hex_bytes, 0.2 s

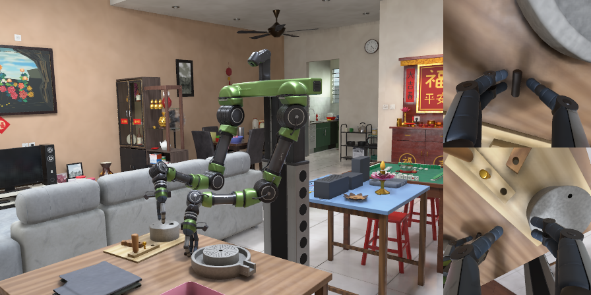R -303 561 1872, 0 100 0, -26 0 97, 45, tips 0 -32 146, 12 30 147, -12 30 147. L -160 682 1742, 0 100 0, -28 0 -96, 30, tips 0 24 146, 12 -23 147, -12 -23 147. Base. Camera 1502, 0 12 99, 100 3 0

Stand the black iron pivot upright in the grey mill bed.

800800800800800800A4B8008008008008008008008008007FF7FF818800800800C2A800800800800800800800800800800800800
